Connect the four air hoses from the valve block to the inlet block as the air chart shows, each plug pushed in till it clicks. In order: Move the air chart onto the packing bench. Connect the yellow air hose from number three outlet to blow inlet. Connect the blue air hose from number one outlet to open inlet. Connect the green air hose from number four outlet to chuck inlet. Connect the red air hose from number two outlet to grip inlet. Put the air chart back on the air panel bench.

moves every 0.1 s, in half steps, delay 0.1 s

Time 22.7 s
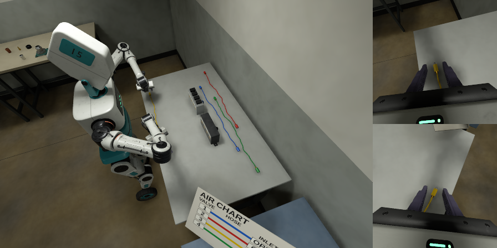C554 R447762381532584457419500441048e456685344 L394762533486582556597500525049e366680555

R500540500500506500500e494550496 L500542502500488500500
R500538500500504500500e496534498 L498538502500492500500
R500534500 L498534502500496498500
R502528498 L500530502
R502516500 L500516502500500500500
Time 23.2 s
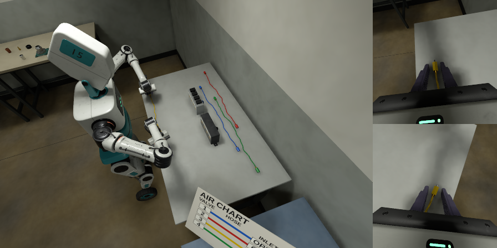C554 R447772381530584456417500444040e455694344 L394772534482582555594499533035e369685554

L500504500500500500497
R500504500500500500497
L500504500500500500465
hold
hold
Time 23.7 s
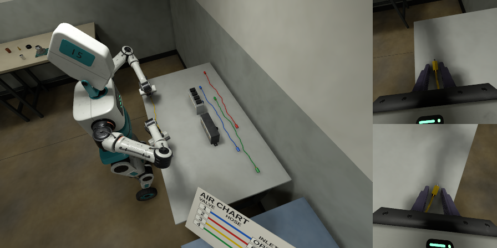C554 R447773380530584456417500444037e455695344 L393773533481581555594500533017e369685553

hold
R500504500502500500463
hold
hold
hold
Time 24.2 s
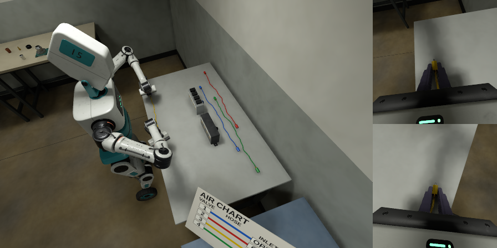C554 R447773380530585456417500444017e455695344 L393773534481581555594500533016e370685553

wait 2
R502472500 L502472500
R504444500500498500500 L506442498500502500500
R516438505500490500500 L520436487500512500500
R530450511498480500500e504450496 L541448475502524500500e535468485
R541466517498474500500e504444502 L557462470502530502500e551468478
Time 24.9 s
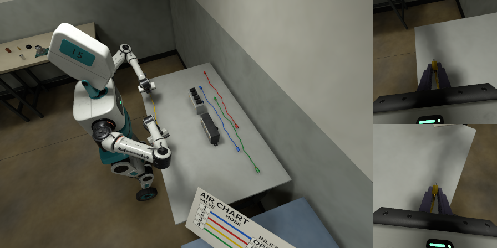C554 R449762381532585458421500439017e455686342 L397762531486582556596499526016e371679553

R545478522500472500500e500460494 L565474468500534502500
R545482522500472500500e496474486 L565480464500536500500
R547484520500470500500e493480484 L565482462500536498500
R547486520500470500500e493482482 L567484464498534500500
R545486522502472498500e493482482 L565486464498534500500
